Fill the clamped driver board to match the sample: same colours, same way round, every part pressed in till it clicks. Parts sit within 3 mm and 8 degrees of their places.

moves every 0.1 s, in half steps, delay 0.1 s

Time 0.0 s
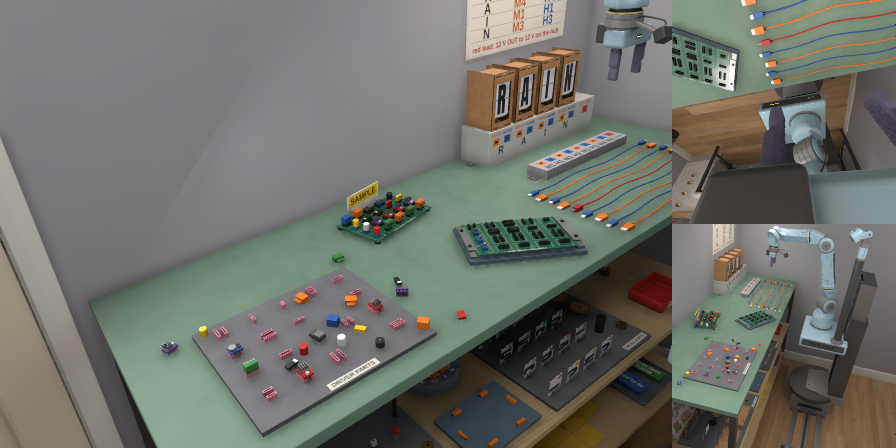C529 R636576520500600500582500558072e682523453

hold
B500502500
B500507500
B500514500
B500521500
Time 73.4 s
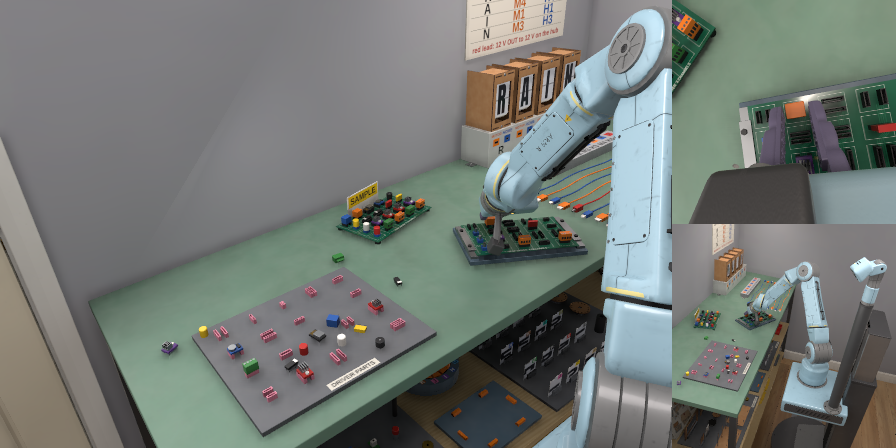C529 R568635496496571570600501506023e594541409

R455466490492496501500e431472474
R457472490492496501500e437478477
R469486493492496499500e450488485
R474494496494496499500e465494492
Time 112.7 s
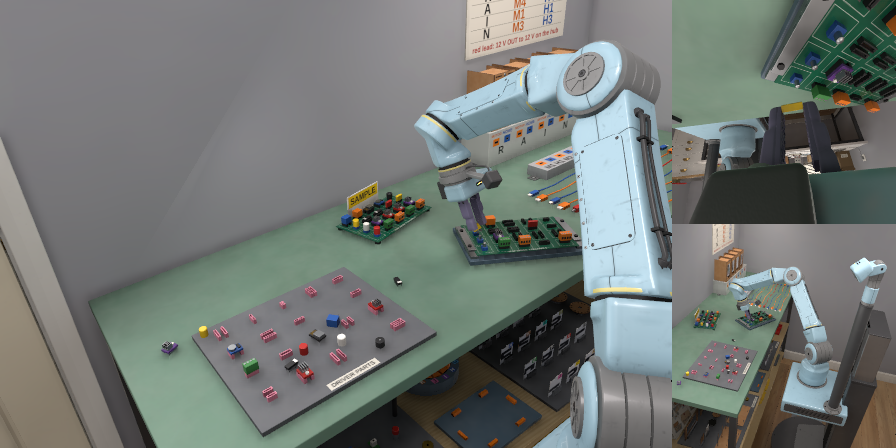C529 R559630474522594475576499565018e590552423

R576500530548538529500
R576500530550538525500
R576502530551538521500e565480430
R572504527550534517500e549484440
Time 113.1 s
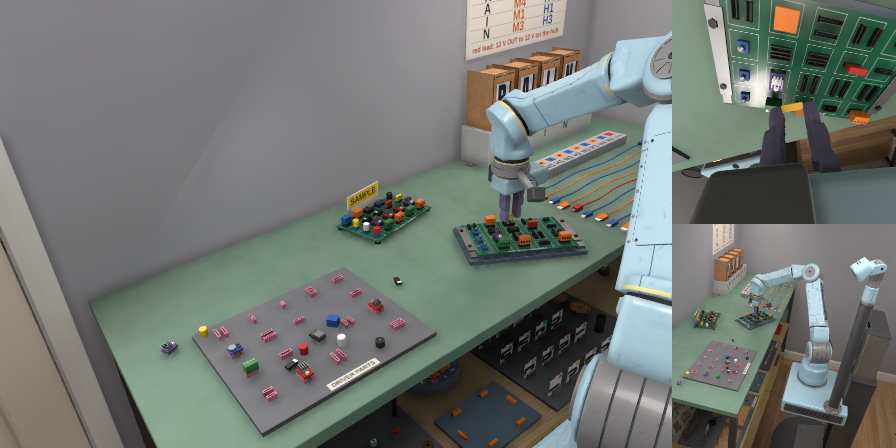C529 R576630480498600507592499539018e609546409

R572508529551534513500e534486447
R569512526545530508500e512486466
R567518526538526505500
R550522519526518503500
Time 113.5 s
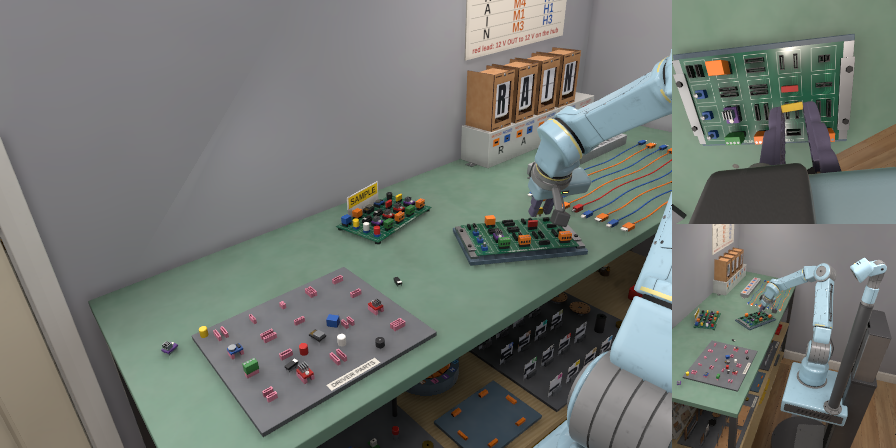C529 R592631487494590543599500514018e617543398

R525522508
R510516504
R504508501500500500500
R500502500
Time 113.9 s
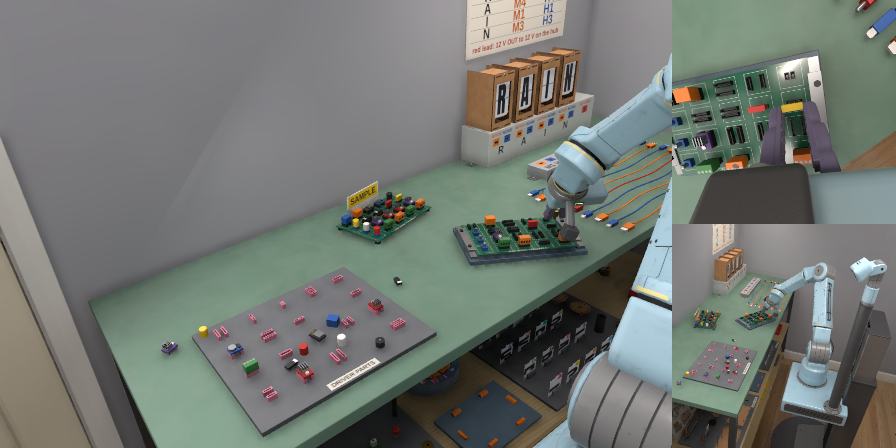C529 R599635489497584554600500506018e614542399

hold
hold
R500506500
R502512500500502500500
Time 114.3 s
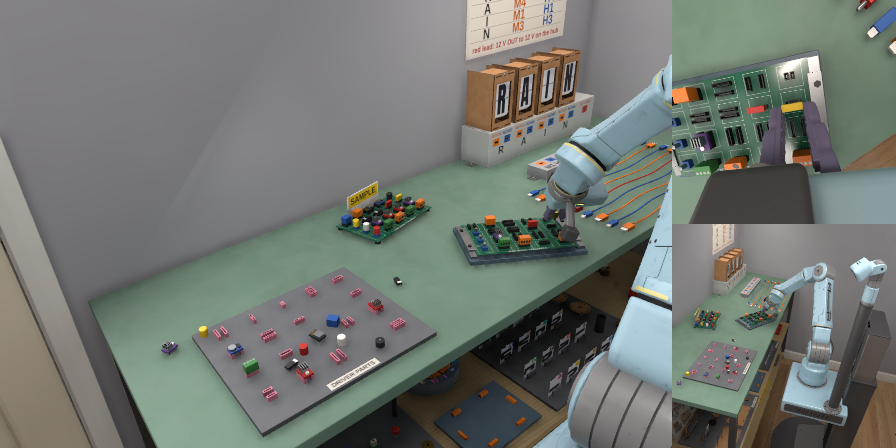C529 R599636489496584554600500506018e614542399

R502512500
R500510500
R500512500
R500512502
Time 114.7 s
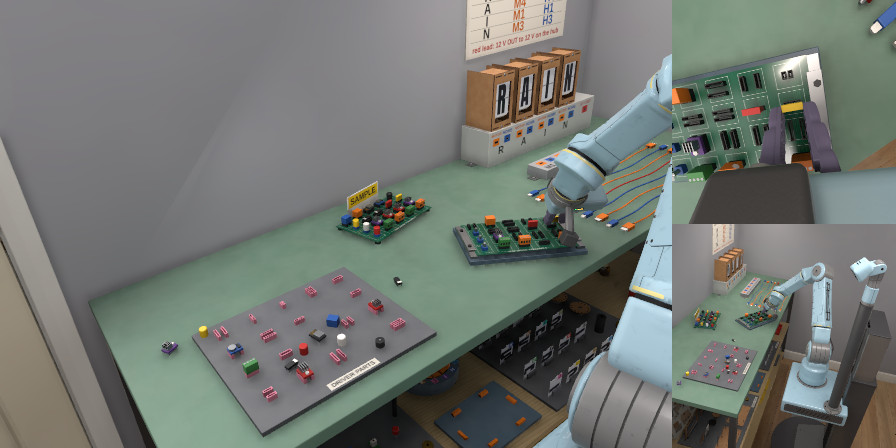C529 R599638489497584554600500505018e613542400

R500516502
R500518502
R499518504
hold
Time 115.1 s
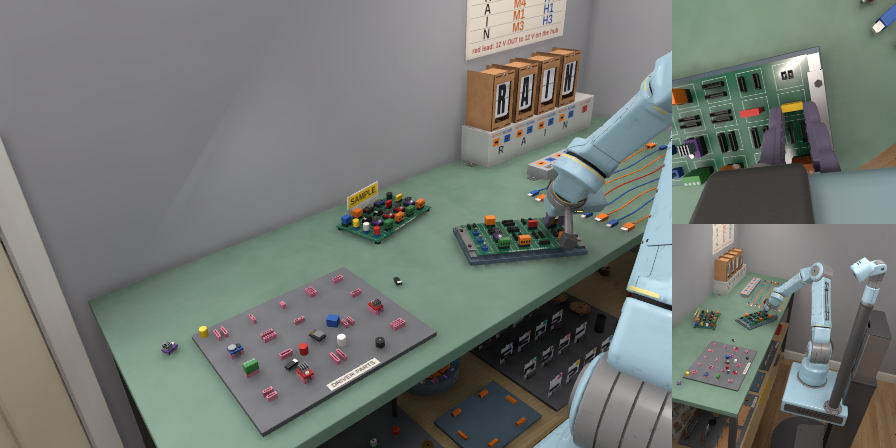C529 R599639489497584555600500505018e611542402

hold
R500502500
R500494500
R500488498
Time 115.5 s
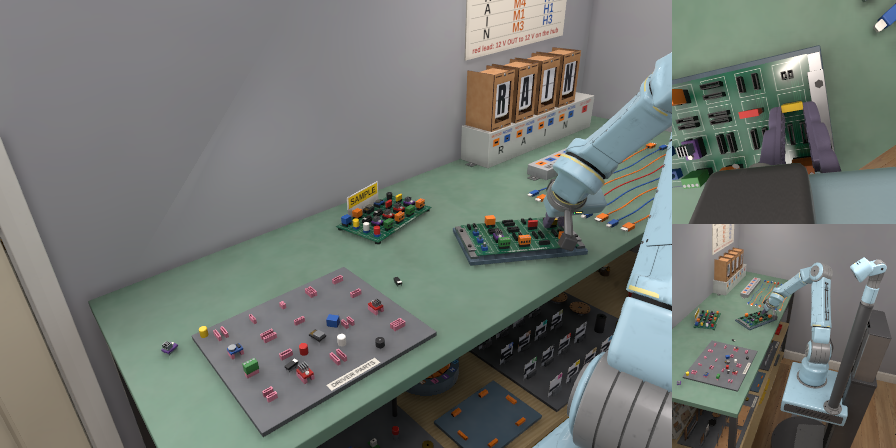C529 R599640490497584554600500505018e611542402

R500480498
R500474500
R500476500
R500490500
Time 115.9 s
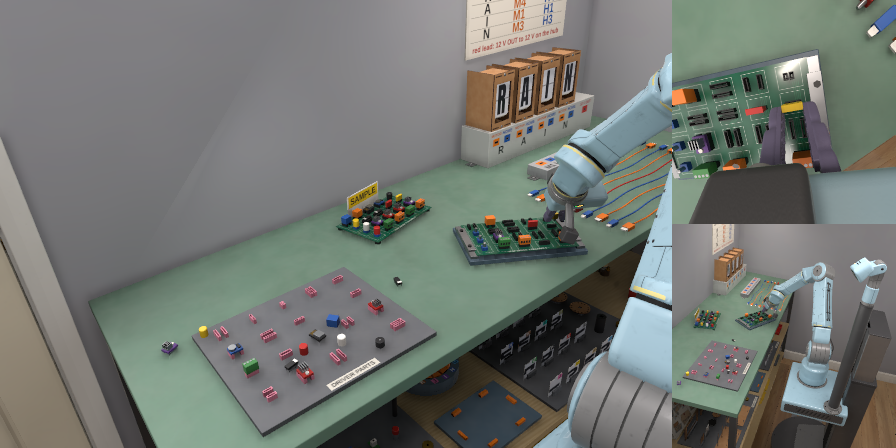C529 R599636490497584554600500505018e613542400

hold
hold
hold
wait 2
R502504502488500500500
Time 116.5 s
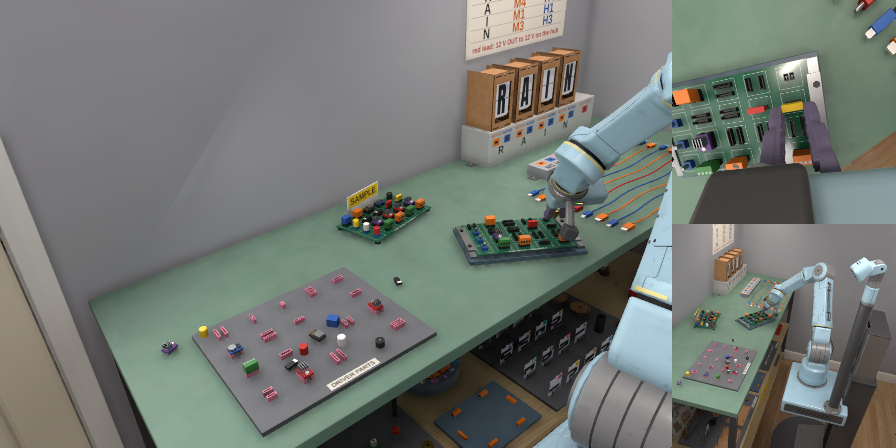C529 R599635489497584554600500505018e614541399

R501506504476500498500
R501510504482500499500
R498512500
R498512500
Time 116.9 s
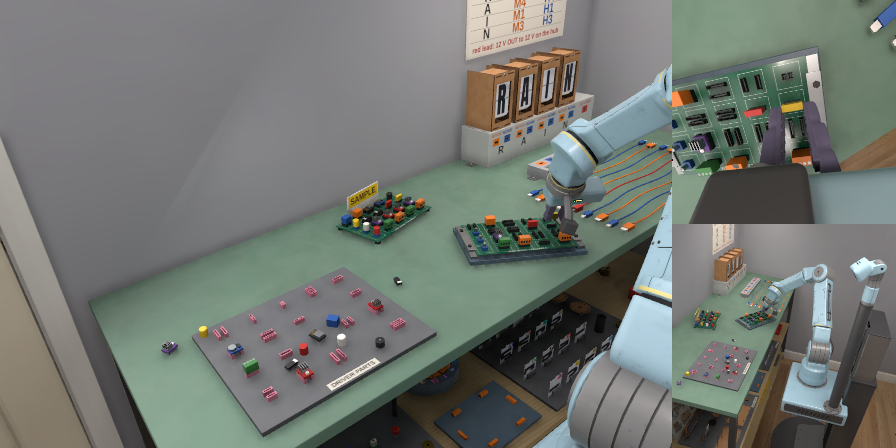C529 R599637490498590544600500505018e618545401

R500512500
R500512500
R502514500
R500518502
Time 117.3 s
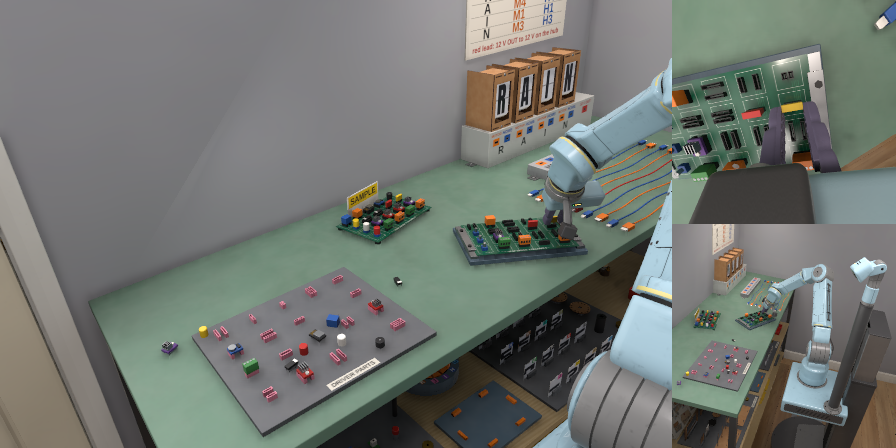C529 R599638490498590544600500505018e617546402

R500520502498500502500
R499518504e513514508
R501514504
hold
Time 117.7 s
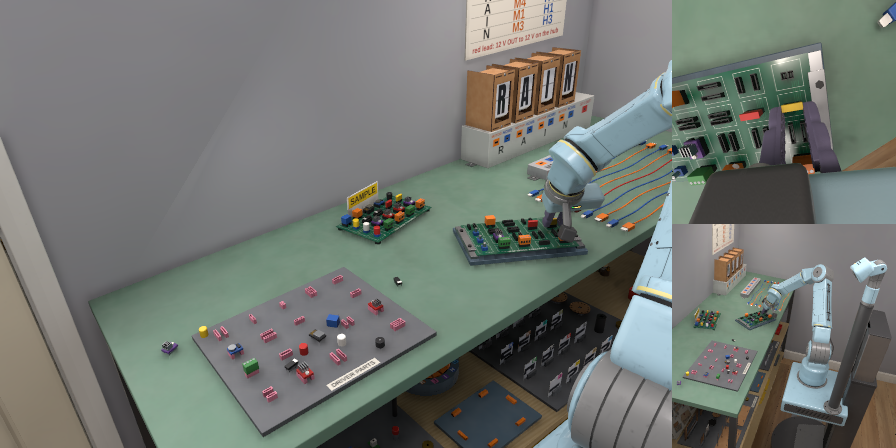C529 R599640490498590544600500505018e618546403

hold
R500506502
R500500500
R500498500
hold
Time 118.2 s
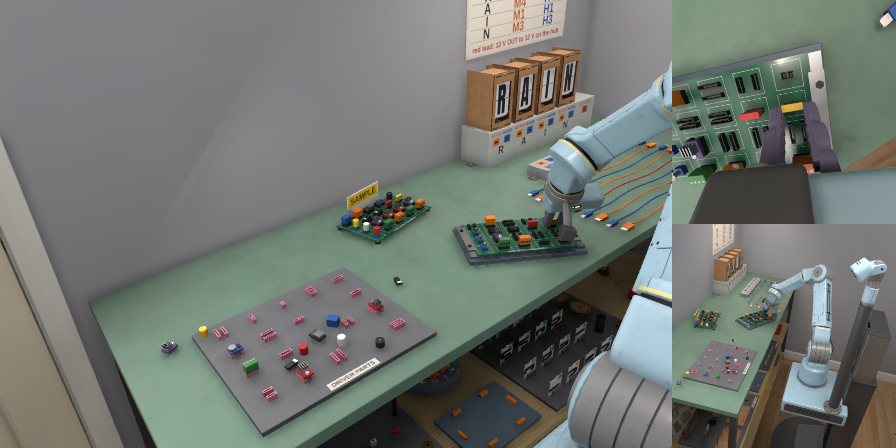C529 R599640490497590544600500506018e618547403

hold
R500498500500500500510
R500498500500500500505
hold
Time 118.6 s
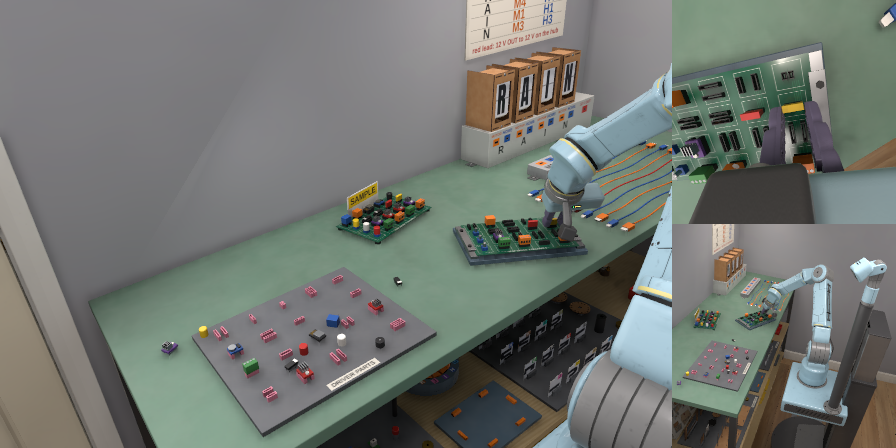C529 R599639490497590544600501505023e619547403

hold
hold
R498500500
R498492500
R498478500
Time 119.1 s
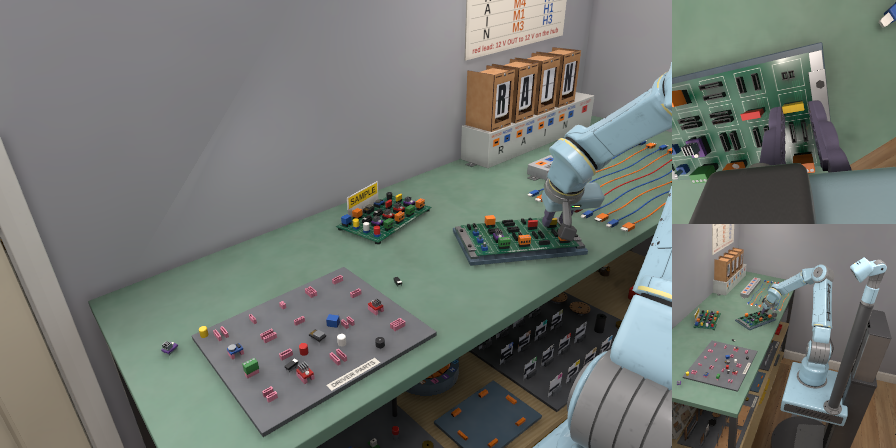C529 R598639490497590543600501505023e618547403

R484464489500498500503
R454454474498492500500
R426460459494484499500
R408476447490476498500e477476478
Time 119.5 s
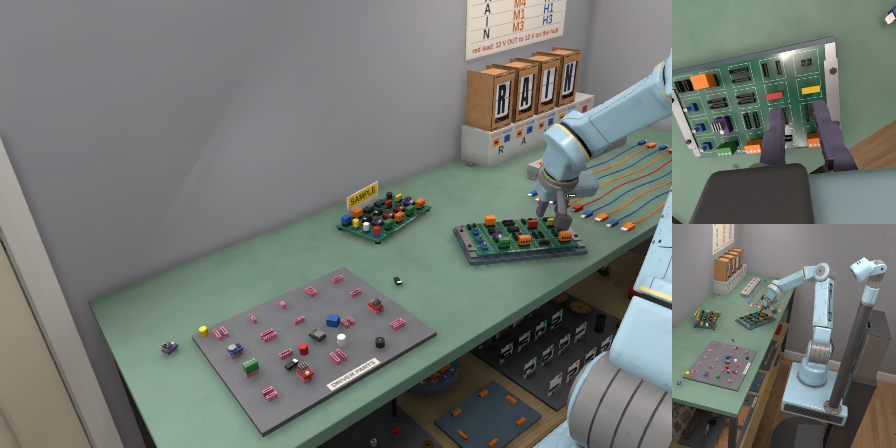C529 R592631486496590543600500510026e616543399

R395488439486468498500e480484486
R393496437486464498500e478488496
R393500439487464496500e477492504
R391500438487464496500
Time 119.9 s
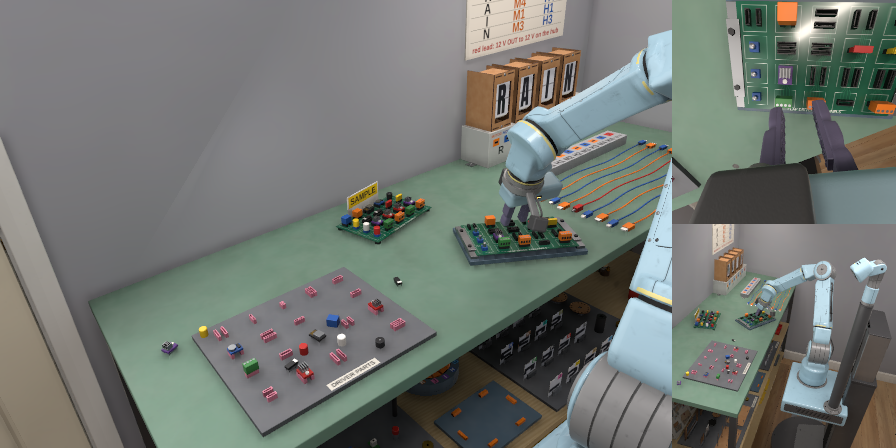C529 R569628472489594532594500533026e611538395

R395500441487464496500
R395500439487464494500
R393500439489464492500e461500526
R393502439489464492500
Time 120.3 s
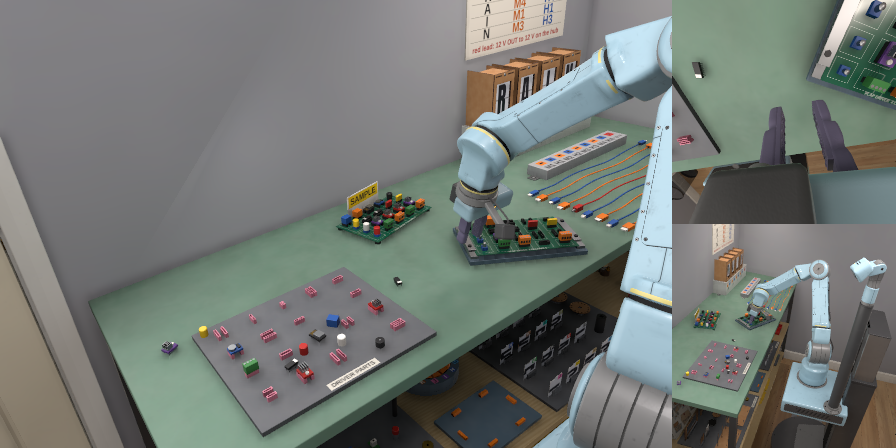C529 R549628460486597521584500554026e603536398

R393502439489464492500
R393500439490464490500
R393500439490464490500e439510538
R393500439490464490500e434516541
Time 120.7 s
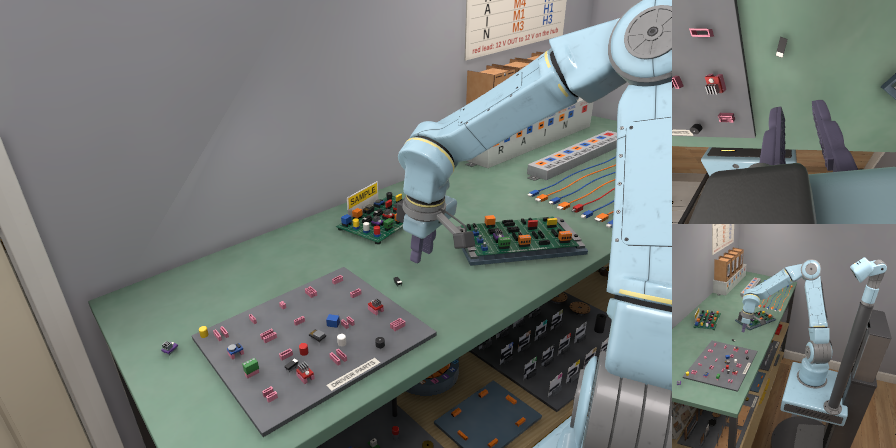C529 R523628445490599509563500577026e592537404

R395502441492464488500e424518540
R395506439494464489500e414520538
R400512444495470491500e413524534
R410520448497478493500e416526528
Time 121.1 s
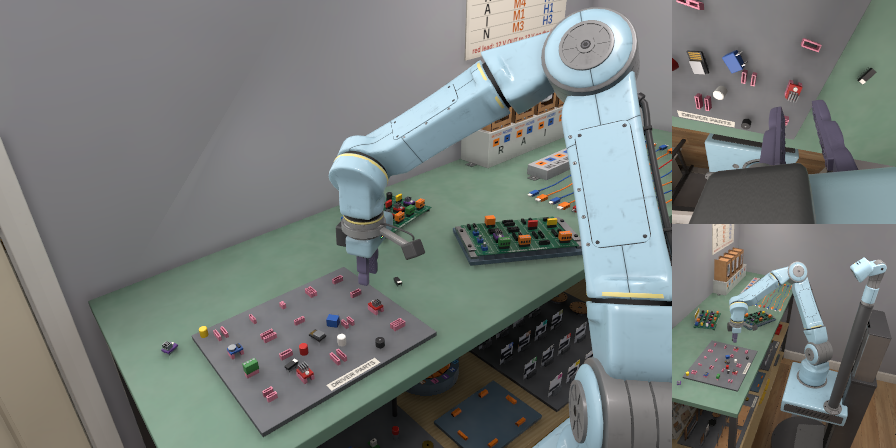C529 R500629431497600501540500592026e575541413

R430526459499486496500e431524522
R461528477498494498500
R485520491
hold
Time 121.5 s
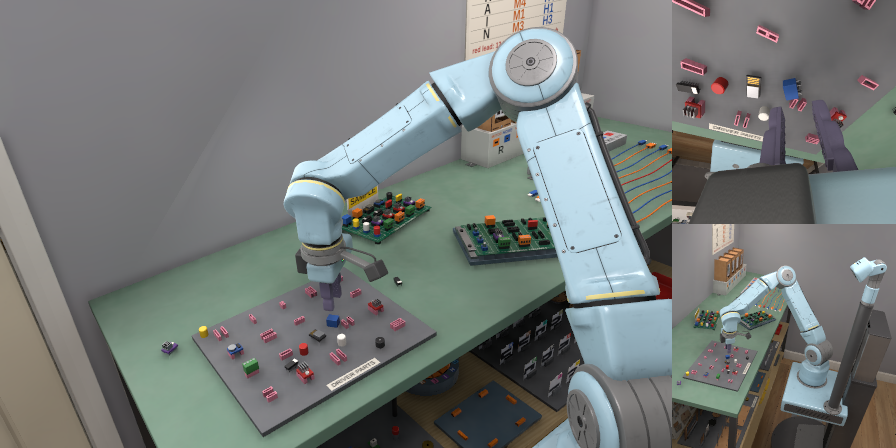C529 R488635424500600500532500595026e560546418

hold
hold
hold
R500514502
R500528502
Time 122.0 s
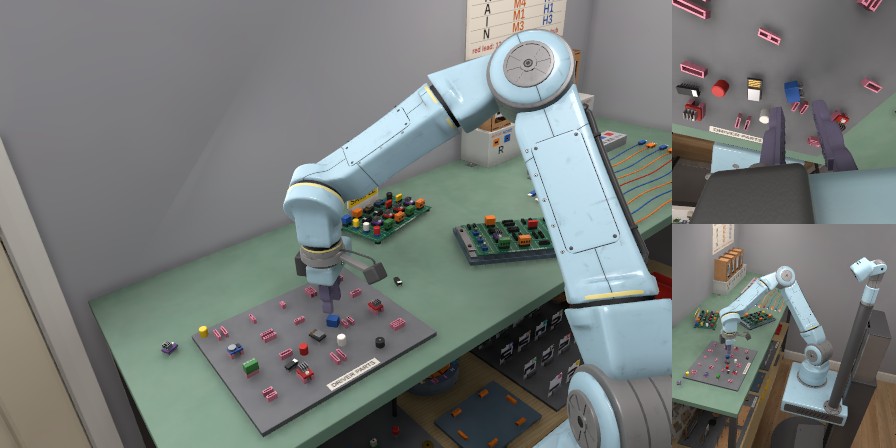C529 R487635424500600500532500595026e560546418

R500532502
R502530500
R500526500
R500518500
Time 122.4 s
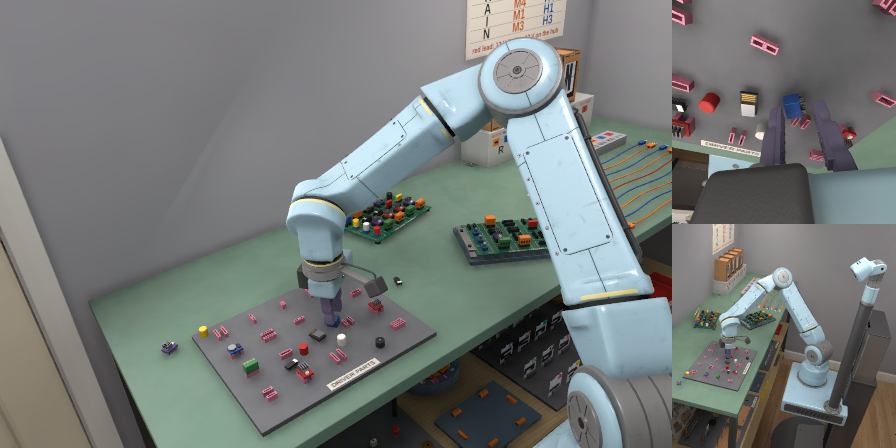C529 R487642424500600500532500595026e558549421

R500510502
R502506502
hold
hold
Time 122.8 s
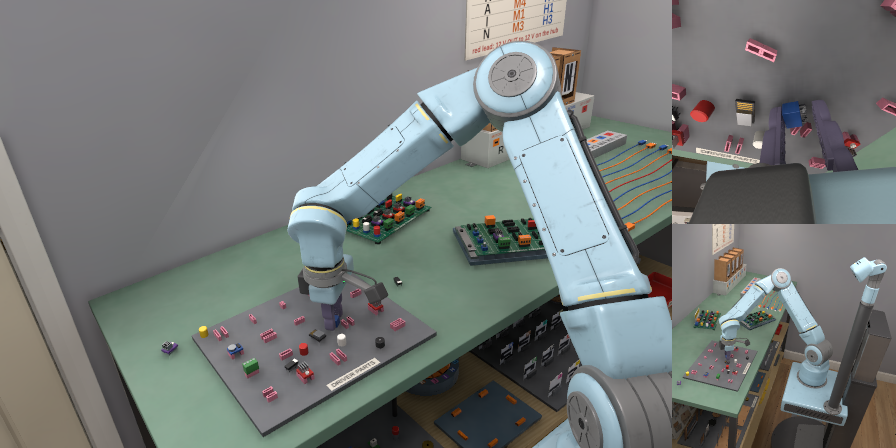C529 R487644424500600500532500595026e557550422

R500500502502500500474
hold
hold
hold
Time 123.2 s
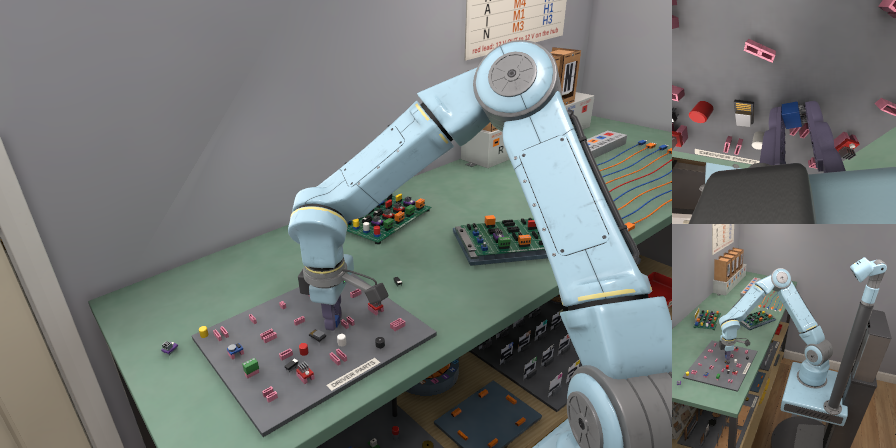C529 R487645425500600501532499595020e557550421

hold
hold
hold
hold
R500484500
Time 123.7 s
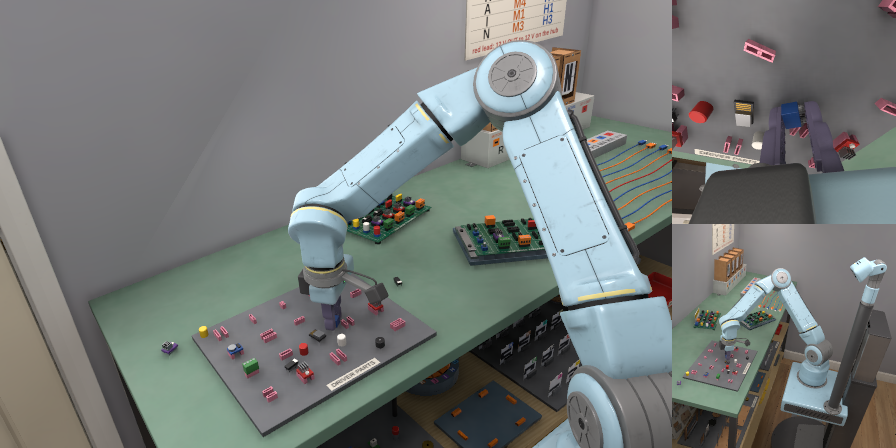C529 R487645425500600501532499595019e557550421

R504470503500504500500
R519458520500520500500e531484487
R534456540498536502500e541482487
R545468555498554502500e539482485
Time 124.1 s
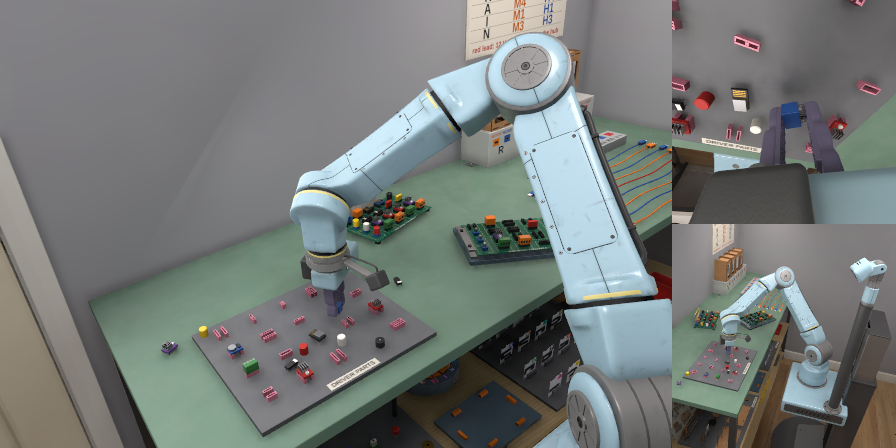C529 R490638428500600501542500591019e560547419

R547482559500564500500e531486487
R548492561500568498500e526490490
R550494562500570500500e523492494
R550498562500570500500e523496496
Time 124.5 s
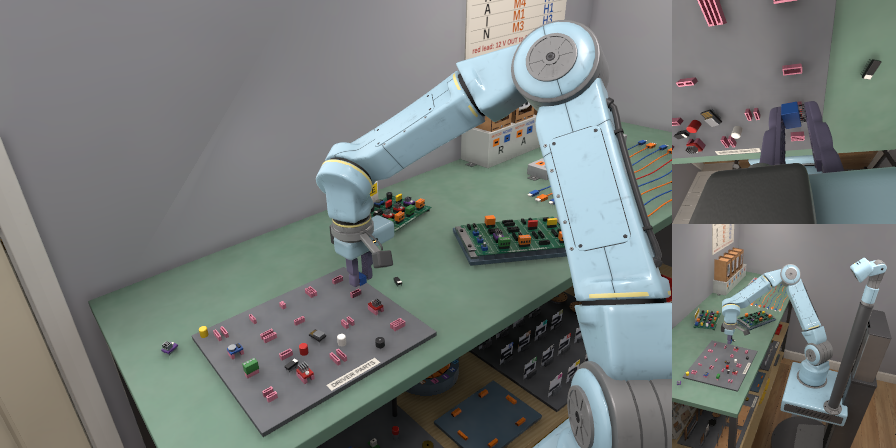C529 R500634441500600500580500560019e568544416

R550500564500570500500e518498499
R550502562500568500500e516502503
R550506562502570500500e513504504
R550514562502570500500e510508510
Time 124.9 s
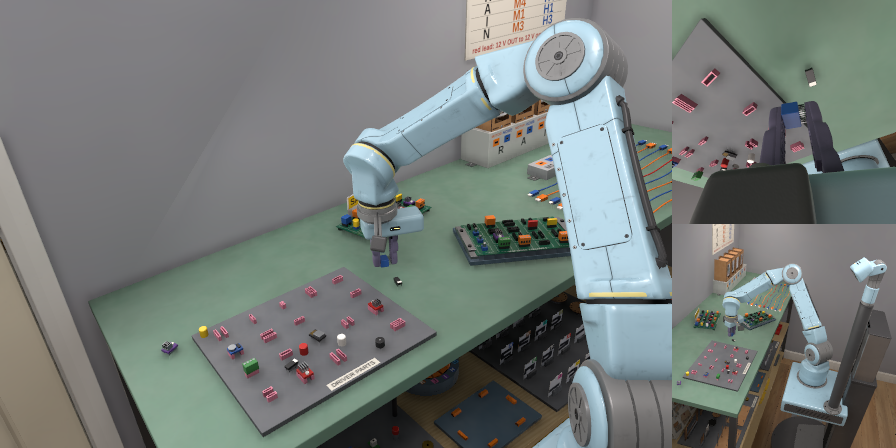C529 R511634455500600500599500511019e572544416

R547520559500568500500e507514516
R540538550500558500500e504520523
R532552540500544500500e501526529
R519548522500524500500e500522524
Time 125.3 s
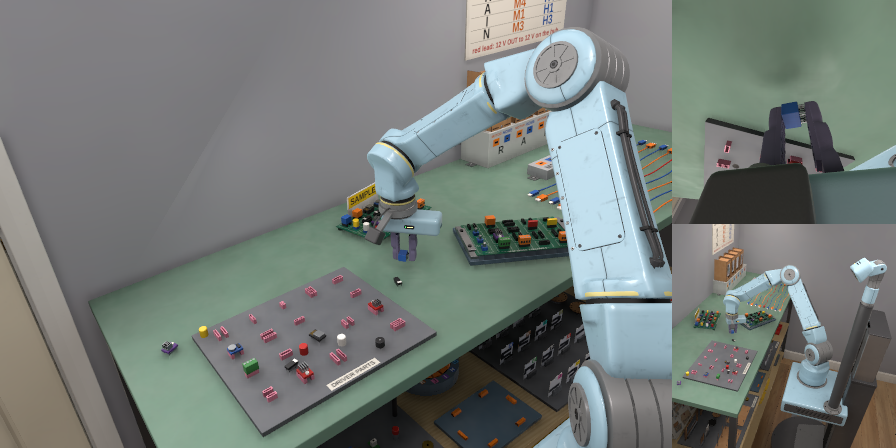C529 R521641467500600500593500464019e574547420

R507536507
R500520500
R500512500
R500506500
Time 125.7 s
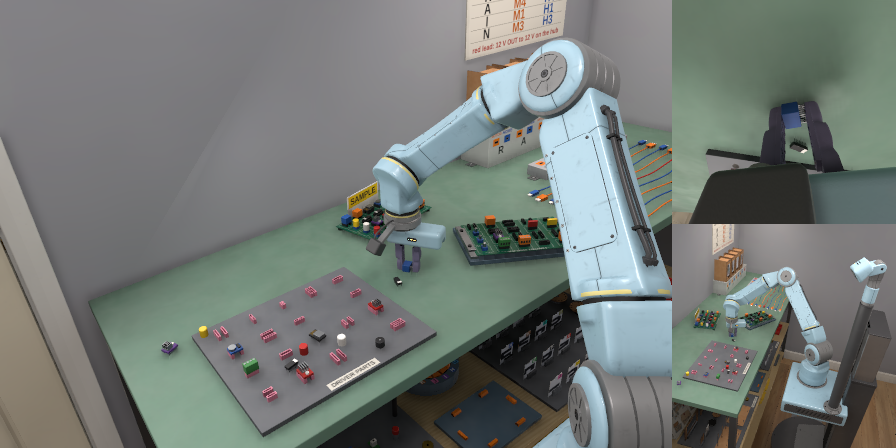C529 R522647468500600500591500458019e574550424

hold
R500506500500500500500
hold
R500506500500500500510
R500506500500500500505
hold
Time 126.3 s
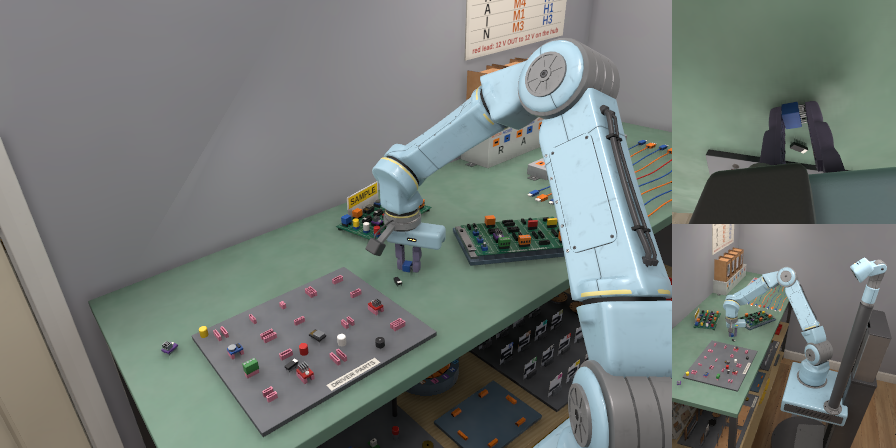C529 R522647469500600500590500457023e573550424

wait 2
R498498500
R496492501
R496480499
R498472500498496502500
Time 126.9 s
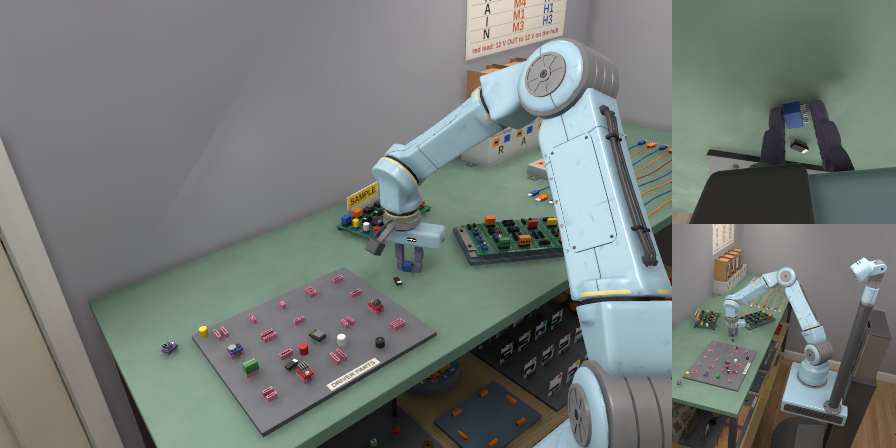C529 R522647469500600500590500457024e573550424

R500476500489480504500
R500484500479460506500
R498488502472448507500e520538536
R496490501469442505500e507546542
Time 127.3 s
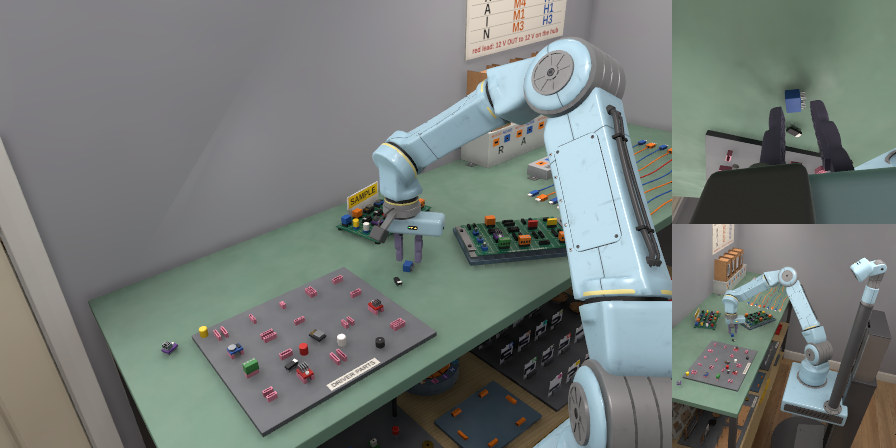C529 R522642468498600491596500472024e576551425

R496492499465440500500e487548542
R492494499466440498500e467546537
R490496498467440494500e449546534
R490498498467440490500
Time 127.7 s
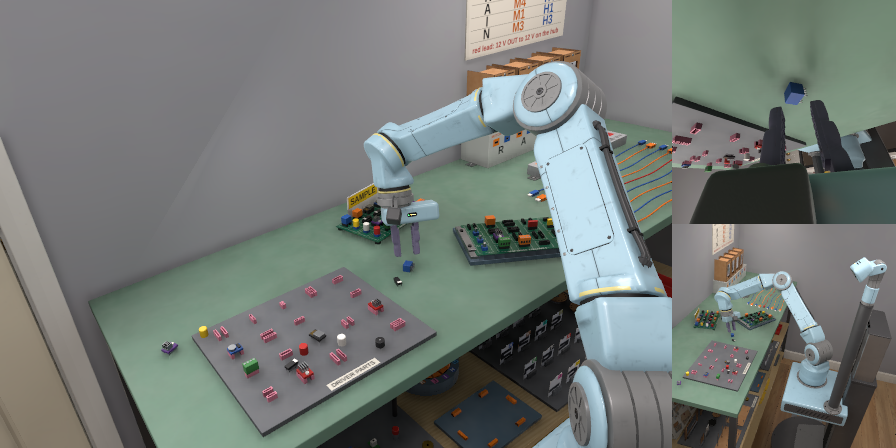C529 R521639469506594468599500516024e574561433

R490498498468440486500
R490498498471440483500
R488500498473440479500
R488500498476440475500
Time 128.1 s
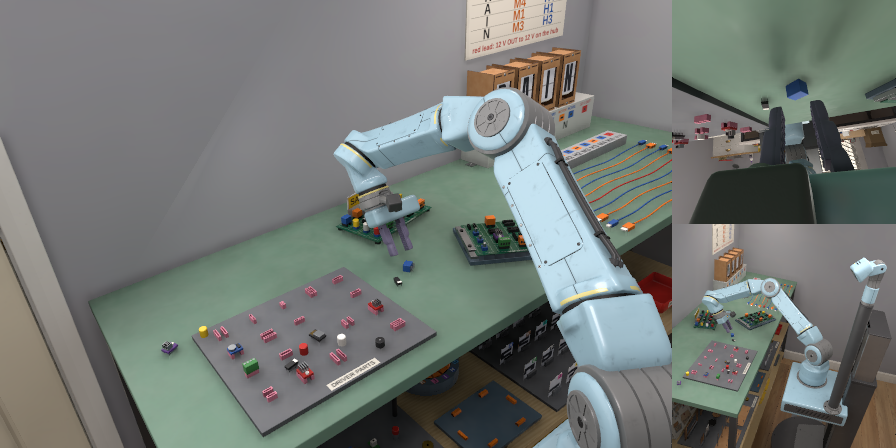C529 R519639468532583455582500558024e558569437

R490500498480446476500
R492500499484450477500
R494502501491464482500
R496504501496480489500
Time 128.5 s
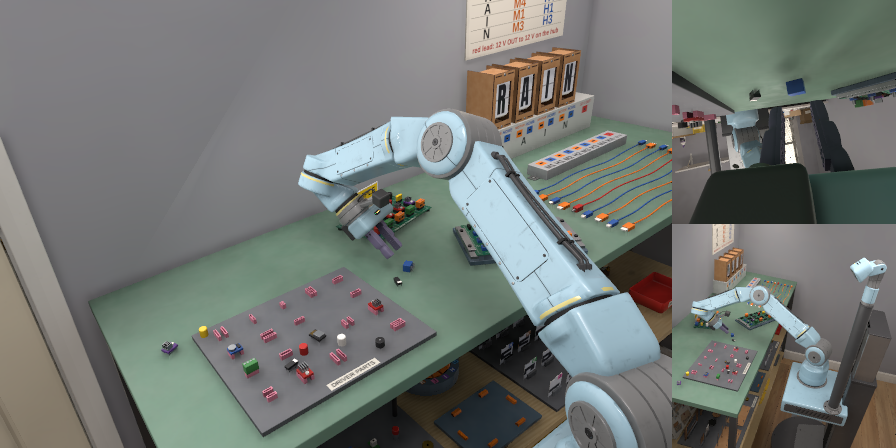C529 R517639468560570461555500584024e539573434

R500502500497490495500
hold
R500500500
hold
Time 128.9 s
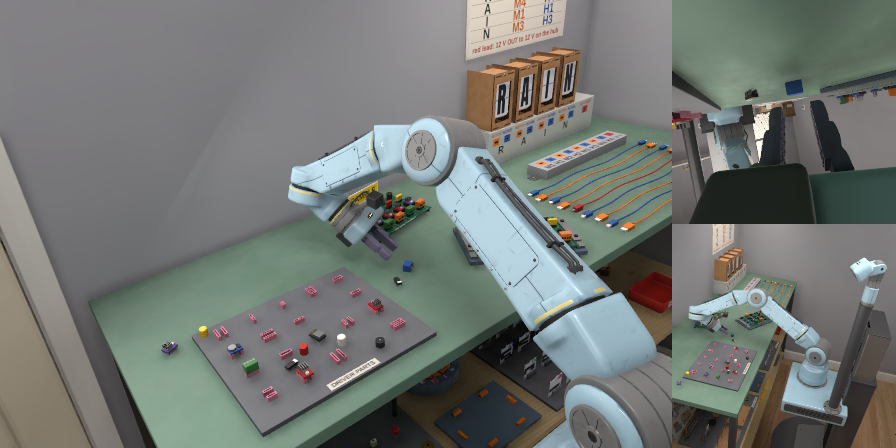C529 R516640468569564467543500591024e535574433

hold
hold
R511510496498500500500
R522520492496500499500e522504514
R526522490e527504517
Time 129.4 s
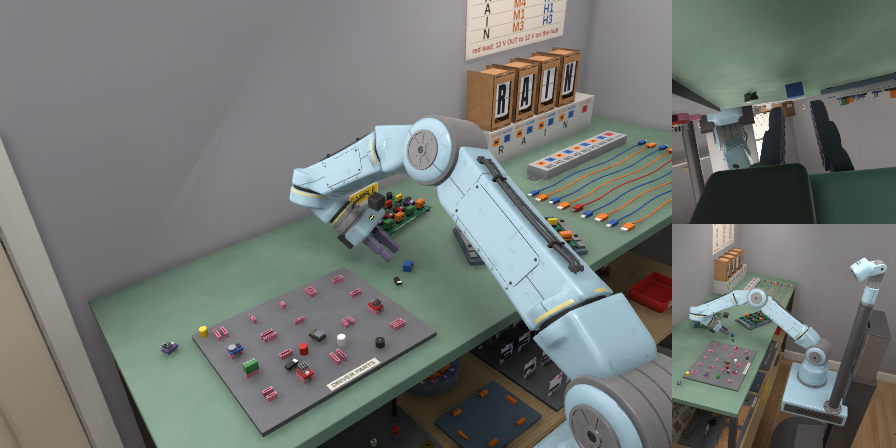C529 R517641467569564467543501591024e536574433

R522520490
R518516491
R513512494
R509506497
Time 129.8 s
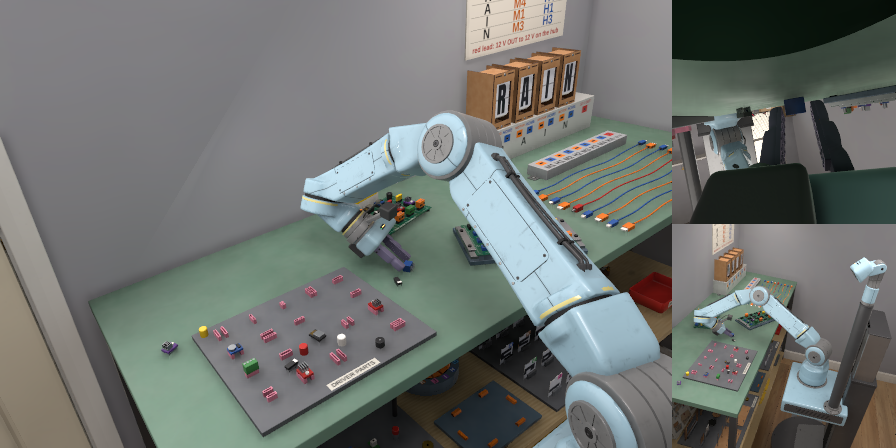C529 R522645466570563466543501590024e541574436

R506504501
hold
hold
R500500500500500498476
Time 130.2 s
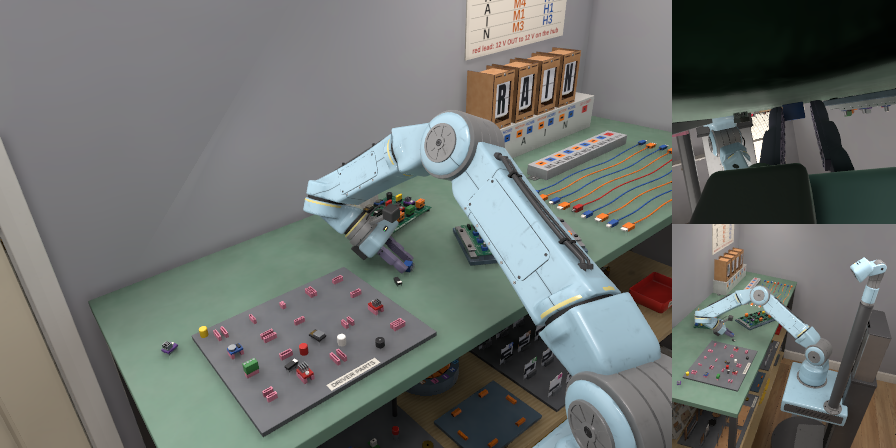C529 R523646465569564466543501590024e542574436

hold
hold
hold
hold
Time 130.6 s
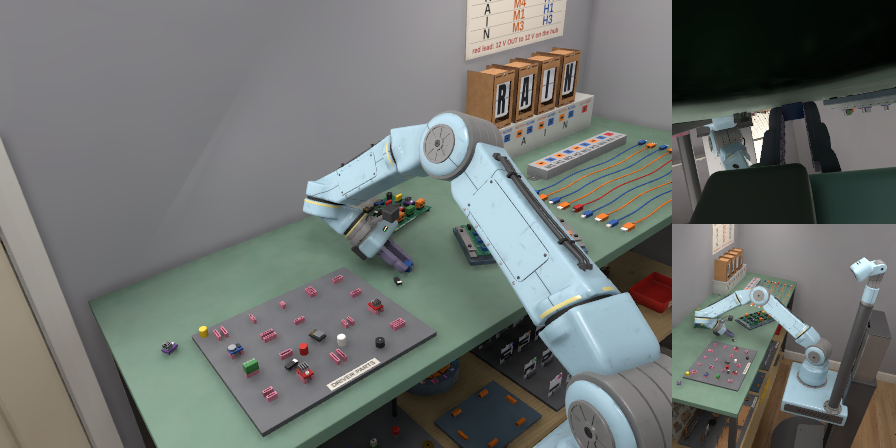C529 R523646465570563466543501590018e542574436

hold
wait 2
R500486500
R502470502500502502500
R507452505507512516500
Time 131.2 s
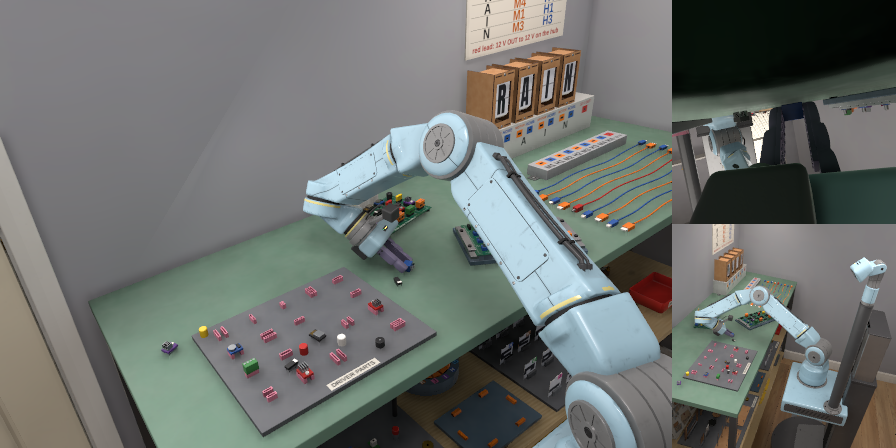C529 R523645465570563466543501590017e542574436

R516442513516520527500
R527448519522528536500
R532462528529534544500e619456492
R541474534535538545500e628462488
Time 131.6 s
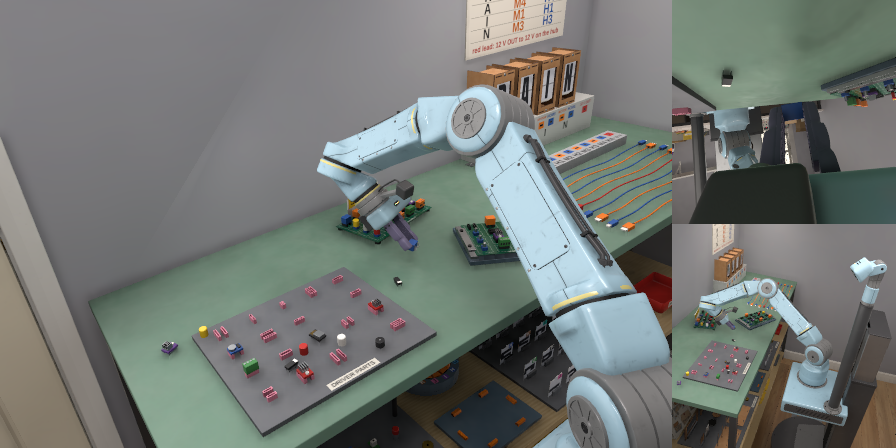C529 R526634468553578465554501584017e554564433

R544480536537538543500e624464477
R542488536540538539500e613464467
R544494536544538536500e605466459
R546496538547538533500e597468454
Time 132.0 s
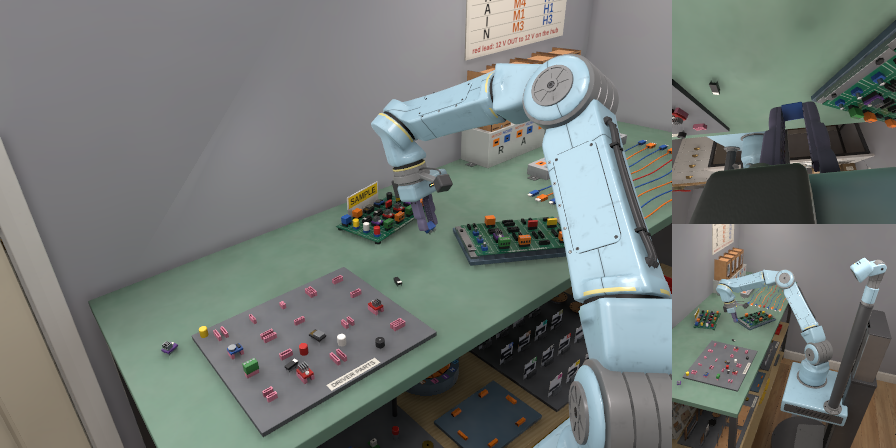C529 R535629476516596480575501566017e580556429

R544498536548536529500
R544502538550536525500
R546502538553538523500
R541504534548534516500
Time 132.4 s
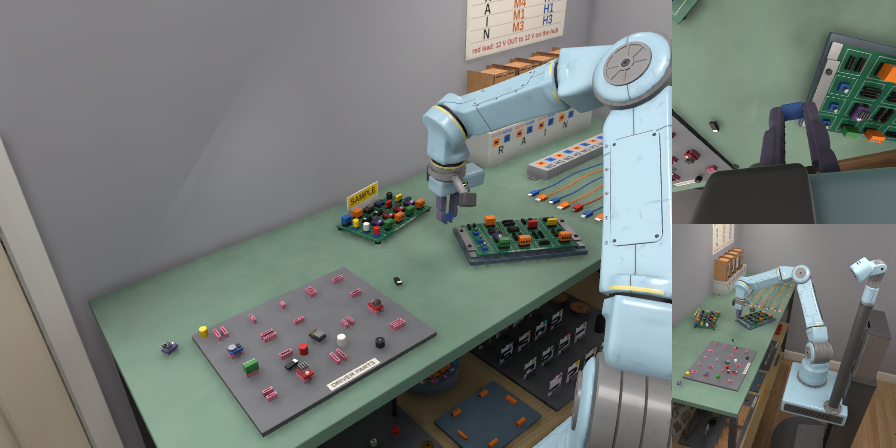C529 R545629484493599515591500541017e598549418

R536506529543530512500
R532506526539526509500
R525506519530518505500
R520506516522514502500
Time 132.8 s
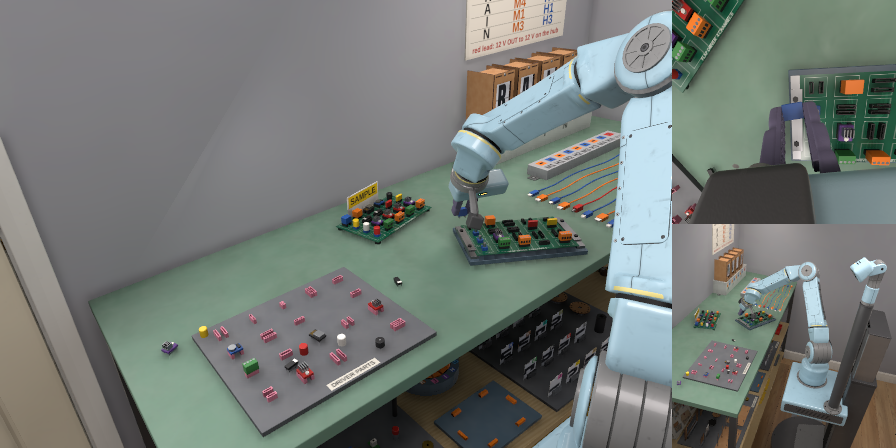C529 R553630491491587548598500519017e597542410

R520508516518512501500
R520508516518512501500
R516512513514510502500
R509520508508506501500
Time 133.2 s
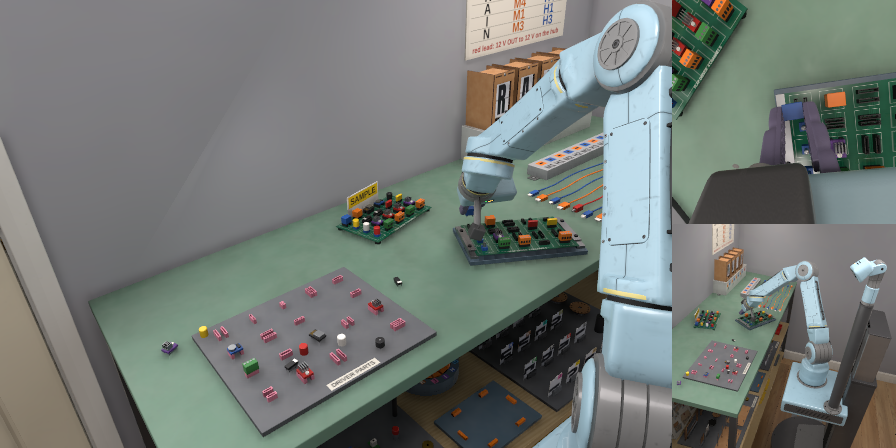C529 R557631494494580560599500510017e589539408

R508518503
hold
R500500500
hold
